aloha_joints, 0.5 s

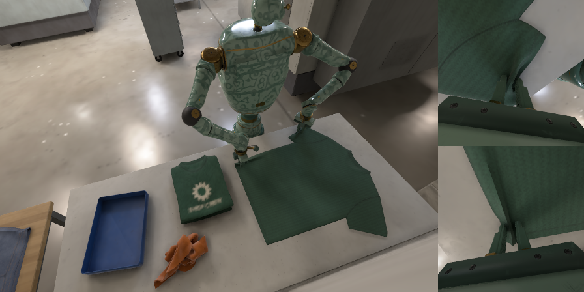R joints 75 38 -121 101 -135 62 -30, 367 -201 814, 1 0 -100, 100 1 1, 19. L joints 54 57 -104 119 63 -74 40, 260 253 814, 0 0 -100, -84 -53 0, 19. Torso joints 421. Base. Camera 981 -448 1853, -60 12 -79, 29 95 -7
[0.935, 0.998, -1.824, 2.083, 1.108, -1.299, 0.703, 0.17, 1.308, 0.662, -2.105, 1.759, -2.358, 1.087, -0.531, 0.17, 0.421, 0.000, 0.000, 0.000]

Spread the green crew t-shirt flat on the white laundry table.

[0.929, 1.001, -1.825, 2.082, 1.090, -1.291, 0.704, 0.07, 1.305, 0.658, -2.106, 1.757, -2.360, 1.088, -0.527, 0.05, 0.421, 0.000, 0.000, 0.000]
